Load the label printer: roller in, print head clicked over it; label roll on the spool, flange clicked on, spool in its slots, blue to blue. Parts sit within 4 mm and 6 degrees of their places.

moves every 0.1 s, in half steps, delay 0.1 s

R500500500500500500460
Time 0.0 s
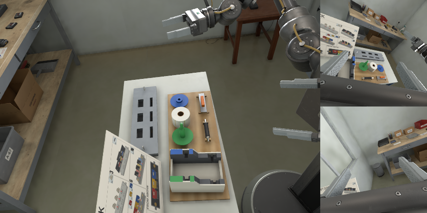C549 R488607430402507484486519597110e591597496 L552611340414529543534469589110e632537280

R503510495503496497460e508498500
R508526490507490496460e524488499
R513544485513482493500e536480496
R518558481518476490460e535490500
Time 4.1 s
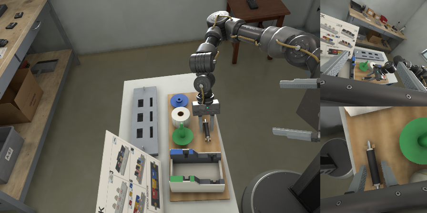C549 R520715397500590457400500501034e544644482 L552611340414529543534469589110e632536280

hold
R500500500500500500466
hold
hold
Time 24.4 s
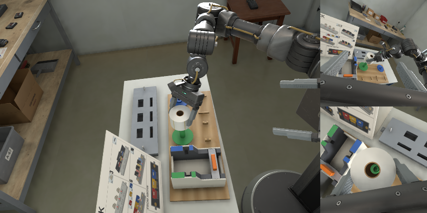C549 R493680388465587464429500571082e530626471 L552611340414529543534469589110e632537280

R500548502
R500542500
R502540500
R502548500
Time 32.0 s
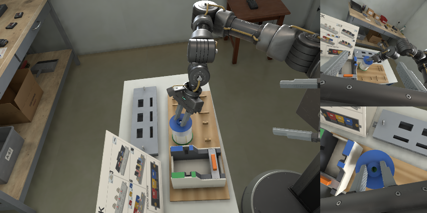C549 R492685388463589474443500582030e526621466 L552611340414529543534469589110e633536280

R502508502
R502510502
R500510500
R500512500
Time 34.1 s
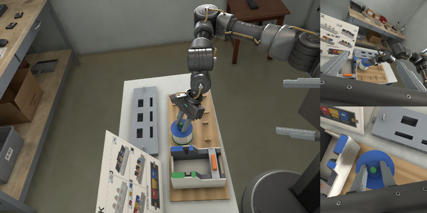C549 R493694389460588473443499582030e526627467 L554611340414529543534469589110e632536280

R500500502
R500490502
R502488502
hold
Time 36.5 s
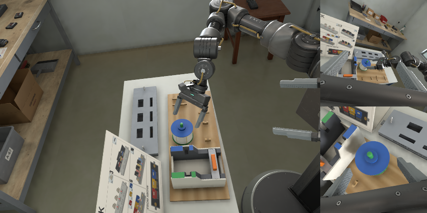C549 R499692395460578452425502566102e548629486 L552611340414529543534469589110e633537280

R504516509488484511500
hold
hold
hold
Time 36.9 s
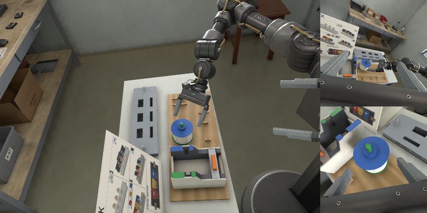C549 R499696398460571442418500557102e556630491 L552611340414529543534469589110e633536280

R493518485
R484536473500500502500
R477546464
R476546465
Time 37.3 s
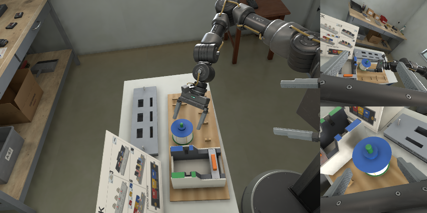C549 R498699395459571442418500557102e552631489 L552611340414529543534469589110e633536280

R479536470
R484526477
R493514487
hold
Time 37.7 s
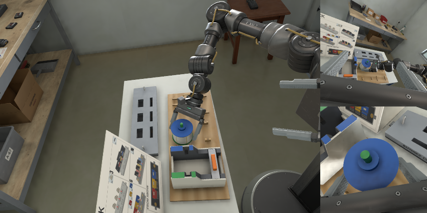C549 R493707388459571442418500557102e544635483 L552611340414529543534469589110e633536280

R500500500
R500500500500500500476
hold
hold
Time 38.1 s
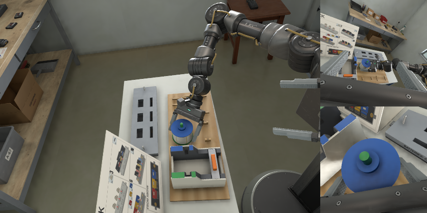C549 R493708388459571442418500557098e543635483 L552611340414529543534469589110e633536280

hold
hold
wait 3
R500474500
R500448498500502498500
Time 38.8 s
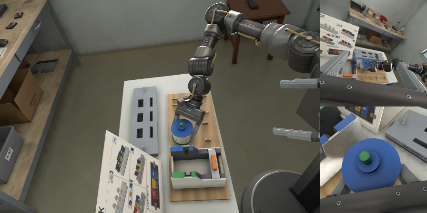C549 R493708388459571442418500557081e543635483 L552611340414529543534469589110e633536280

R500432492496508493500
R503436487494516483500
R502450483491522477500e481480490
R501466479488526474500
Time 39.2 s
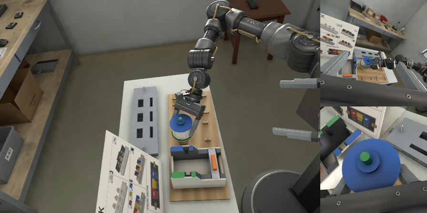C549 R493697387460572443422506562081e544632483 L552611340414529543534469589110e633536280

R501476479488526474500
R504480481490526474500
R503480479490526476500
R503480479490526474500
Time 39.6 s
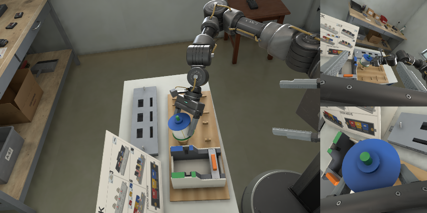C549 R493691383463574444437525574081e539629480 L552611340414529543534469589110e633537280

R503480479490526474500
R501480479488526474500
R501482479488526474500
R502484481490526474500
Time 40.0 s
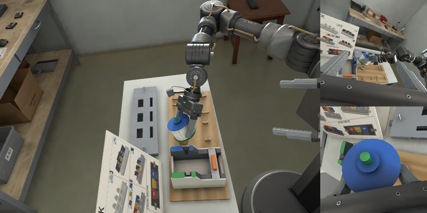C549 R494687378467577445459541581081e534627475 L552611340414529543534469589110e633537280

R504484481490526476500
R503484479488526476500
R503484479488526474500
R503484479490524474500
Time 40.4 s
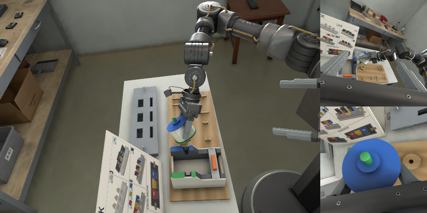C549 R494684374471578444484553583081e531626472 L552611340414529543534469589110e633537280

R501486479490526476500
R503486479488526474500
R503488479488526474500
R503488479490526474500
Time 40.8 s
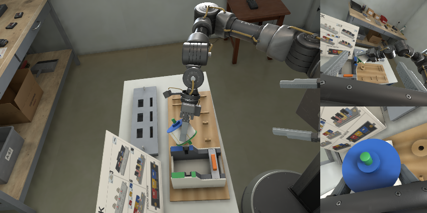C549 R495682370476579443510560579081e528625468 L552611340414529543534469589110e633537280

R503490479490526476500
R501490479488526476500
R503490479488526474500e493490487
R503490479490526474500e491492488 Le498500500
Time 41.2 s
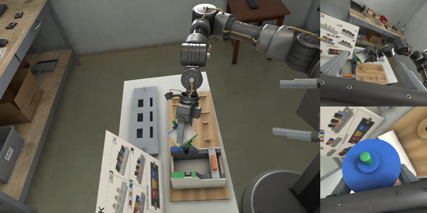C549 R495680365479578441536562570081e525624465 L552611340414529543534469589110e633537280

R503490479490524476500e491496488
R503492479488524474500
R502496481488526474500
R501492479488526474500
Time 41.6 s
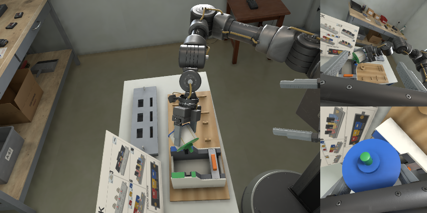C549 R496679361483577439559558556081e524623463 L552611340414529543534469589110e633537280

R503494479490526474500
R503496479490526474500
R501496477490526476500
R501498477488526476500
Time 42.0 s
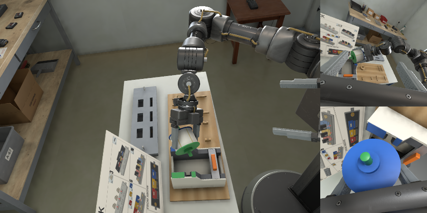C549 R496678356486575435579548539081e522624461 L552611340414529543534469589110e633537279

R501498479488526474500
R502500481488526474500
R501502479490526474500
R503512479490524476500
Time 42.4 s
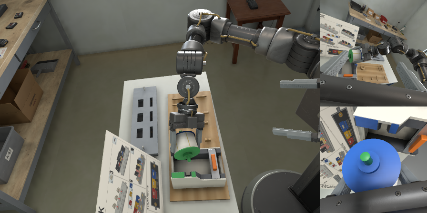C549 R496678352487572432592534518081e521626459 L552611340414529543534469589110e633537279

R502526481491522477500
R501542485492518481500
R501550494496510491500
R502548500
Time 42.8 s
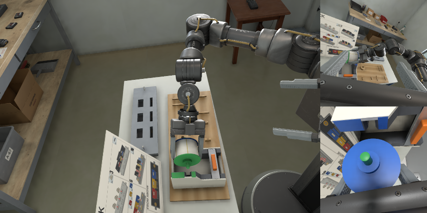C549 R496683348488570429598519502081e519630457 L552611340414529543534469589110e633537279

R502530502
R502508500498500500500
hold
R502498500500500500500
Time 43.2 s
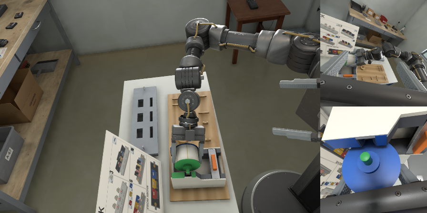C549 R496690348487569429598518500081e519634457 L552611340414529543534469589110e633537279

Re500492500
Le495496503
hold
hold
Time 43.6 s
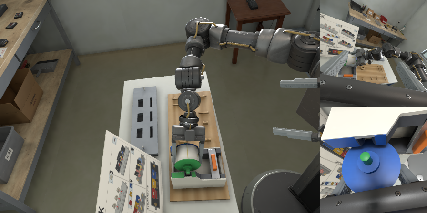C549 R496690347487569429598518500081e519634457 L552611340414529543534469589110e632536280

R500494500
hold
hold
R500506500
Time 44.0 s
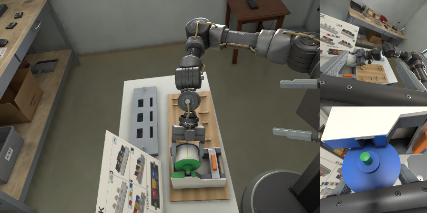C549 R496690348487569429598518500081e519634457 L552611340414529543534469589110e632537280

R500514498
R500518498
R500518500
R500518502500502500500
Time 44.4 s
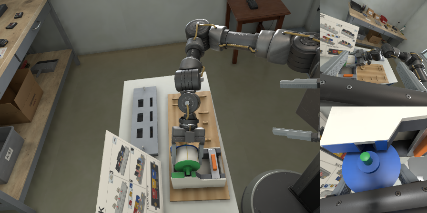C549 R496693347487569429598518500081e519635456 L552611340414529543534469589110e632537280

R502516500
R502510500
hold
hold
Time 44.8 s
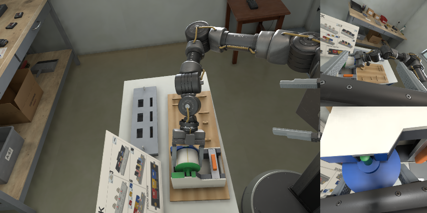C549 R496697347487569429598518499081e519637456 L552611340414529543534469589110e632537280

hold
R500508500
R500516500e500504500
R502522500e500506498
R502520500500500500509e500506498
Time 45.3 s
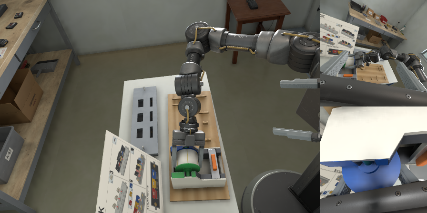C549 R496698347487569429598518499081e519638456 L552611340414529543534469589110e632537280

R502514502
hold
hold
hold
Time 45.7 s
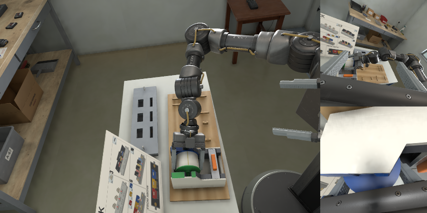C549 R496701347487569429598518499090e519639456 L552611340414529543534469589110e632536280

R500500500
hold
hold
hold
R504482518
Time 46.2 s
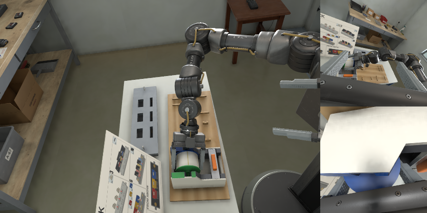C549 R496701347487569429598518499090e519639456 L552611340414529543534469589110e632536280

R506462537
R510444555
R512434563
R514422562
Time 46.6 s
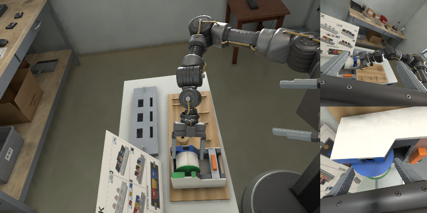C549 R498693356487569429598518499090e523635462 L552611340414529543534469589110e632537280

R515412558
R517406556
R516410552
R512422544
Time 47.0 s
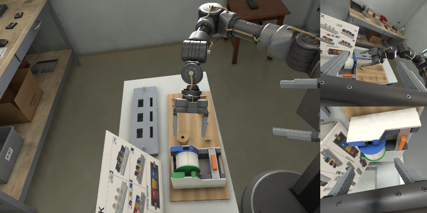C549 R501675368486569429598518499090e533628474 L552611340414529543534469589110e632537280

R508442533
R504466518
hold
hold
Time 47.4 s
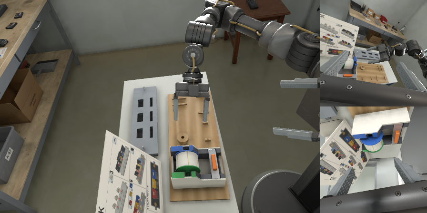C549 R502664374486569429598518499090e538625479 L552611340414529543534469589110e632537280

hold
hold
hold
hold
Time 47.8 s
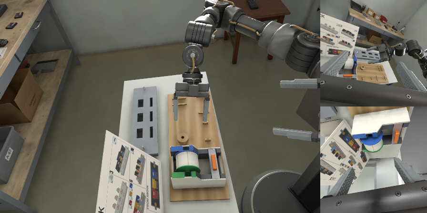C549 R502664374487569429598518499090e538625479 L552611340414529543534469589110e632536280

hold
hold
hold
hold
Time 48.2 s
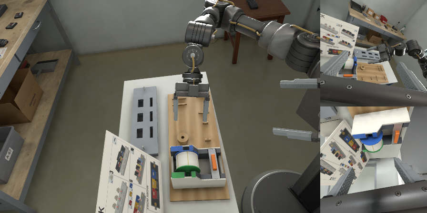C549 R502665374487569429598518499090e538625479 L552611340414529543534469589110e632536280

done
